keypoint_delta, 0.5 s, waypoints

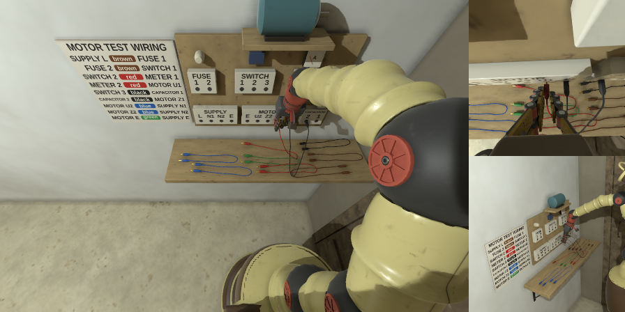R 193 561 572, -1 94 35, 100 1 0, 11. Base. Camera 742, 0 81 59, 100 0 0

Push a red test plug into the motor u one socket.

R499498511514500502492499502 B500500500
